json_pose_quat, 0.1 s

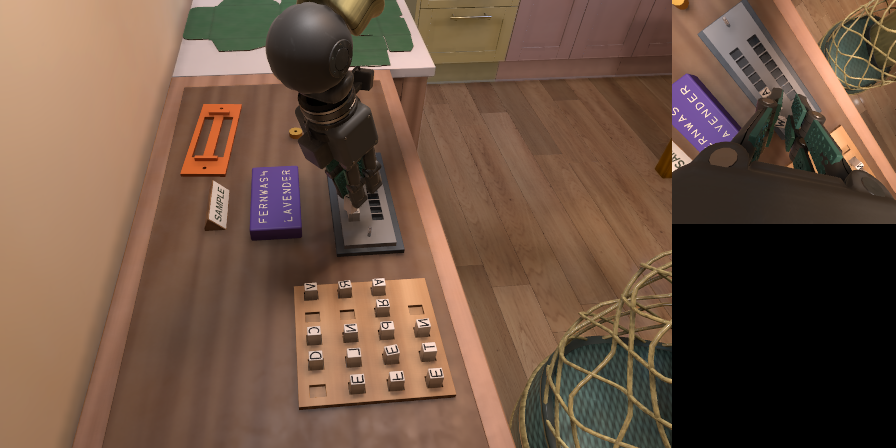R 686 60 97, -21 -26 -94, -79 61 1, 15. Camera 630 606 555, 11 -71 -70, -99 -16 1
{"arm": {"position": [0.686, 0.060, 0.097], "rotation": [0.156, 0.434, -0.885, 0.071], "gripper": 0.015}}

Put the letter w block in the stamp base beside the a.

{"arm": {"position": [0.696, 0.026, 0.098], "rotation": [0.135, 0.633, -0.754, 0.110], "gripper": 0.010}}
